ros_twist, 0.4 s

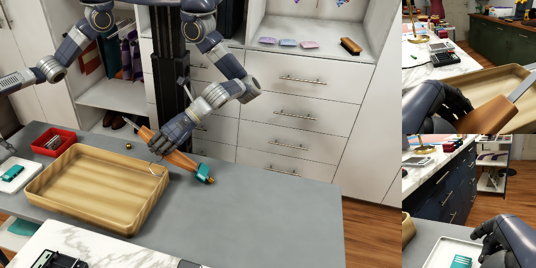R 645 -304 69, 1 65 -76, 100 -2 0, 59, tips 15 -4 124, 15 98 126, 6 43 74, -10 40 66, -21 39 59. L 484 199 143, 2 -63 -77, -98 15 -14, 40, tips 16 -19 124, 21 -73 125, 4 -74 125, -12 -73 122, -27 -70 109. Base. Camera 1142 561 743, -75 -24 -61, -31 95 0

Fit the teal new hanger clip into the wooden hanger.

right_twist: {linear: {x: 0.000, y: 0.036, z: -0.068}, angular: {x: 0.00, y: 0.00, z: 0.00}}
right_gripper: {position: 0.058}
right_thumb: {thumb_x: 0.000, thumb_y: 0.000, thumb_z: 0.000}
right_index: {index_x: 0.000, index_y: 0.000, index_z: 0.000}
right_middle: {middle_x: 0.000, middle_y: 0.000, middle_z: 0.000}
right_ring: {ring_x: 0.000, ring_y: 0.000, ring_z: 0.000}
right_little: {little_x: 0.000, little_y: 0.000, little_z: 0.000}
left_twist: {linear: {x: 0.000, y: 0.000, z: 0.000}, angular: {x: 0.00, y: 0.00, z: 0.00}}
left_gripper: {position: 0.025}
left_thumb: {thumb_x: 0.000, thumb_y: 0.000, thumb_z: 0.000}
left_index: {index_x: 0.000, index_y: 0.000, index_z: 0.000}
left_middle: {middle_x: 0.000, middle_y: 0.000, middle_z: 0.000}
left_ring: {ring_x: 0.000, ring_y: 0.000, ring_z: 0.000}
left_little: {little_x: 0.000, little_y: 0.000, little_z: 0.000}
cmd_vel: {linear: {x: 0.000, y: 0.000}, angular: {z: 0.000}}
